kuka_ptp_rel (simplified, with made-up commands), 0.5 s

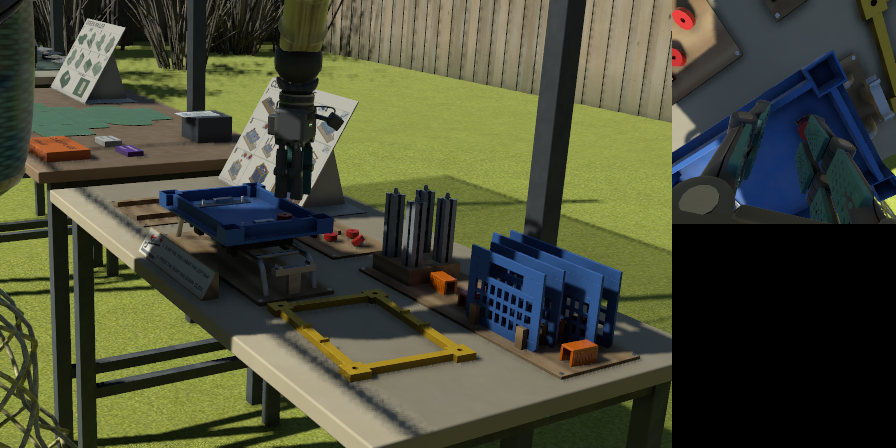R joints 123 16 32 114 -69 -38 116, 644 -77 162, 0 -1 -100, -72 -69 1, 38. Torso joints 705. Base. Camera -113 -1554 562, 48 83 -27, 87 -49 5

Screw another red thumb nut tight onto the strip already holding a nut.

PTP_REL {A1 -4.29, A2 0.01, A3 5.40, A4 -6.62, A5 0.76, A6 -5.75, A7 -21.47}
